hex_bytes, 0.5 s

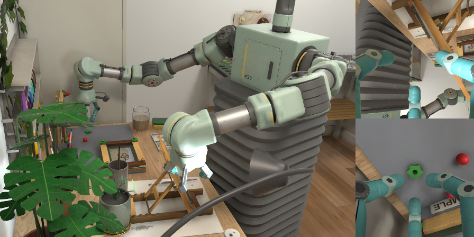R -354 694 1445, 0 100 -1, -67 -1 -74, 34, tips 0 -25 146, 22 12 147, -22 13 147. L 69 528 850, 13 75 65, -91 36 -22, 61, tips 0 39 147, 33 -19 146, -33 -19 146. Base. Camera 763, 3 42 91, 100 -6 0

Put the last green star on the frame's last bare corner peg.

8087F38107FD8067F4C328008008008008008008008008007FD7FC80080080080091B800800800800800800800800800800800800
